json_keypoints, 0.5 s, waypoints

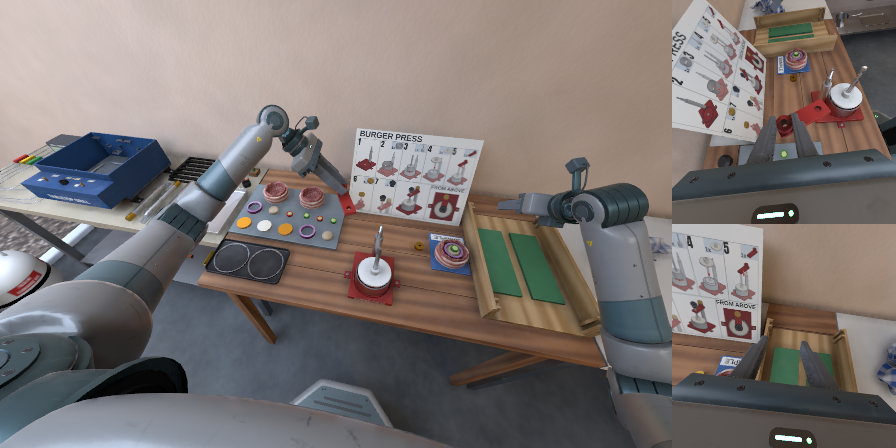R 692 -395 192, 71 0 -71, -1 -100 0, 60. L 671 104 205, 5 -69 -72, -100 -7 0, 27. Base. Camera 133 15 666, 64 13 -76, 20 -98 0
{"right": {"points": [607.1, -394.7, 276.9, 692.1, -355.1, 192.0, 691.6, -435.4, 191.9]}, "left": {"points": [664.8, 186.2, 292.3, 647.1, 101.9, 205.4, 694.3, 105.3, 205.4]}, "base": [0.0, 0.0, 0.000]}

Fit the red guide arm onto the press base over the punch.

{"right": {"points": [607.0, -395.1, 276.8, 692.0, -355.3, 191.9, 691.5, -435.6, 191.7]}, "left": {"points": [596.1, 74.4, 325.9, 560.0, -1.3, 239.4, 579.0, -7.6, 239.4]}, "base": [-0.2, -0.2, 0.000]}
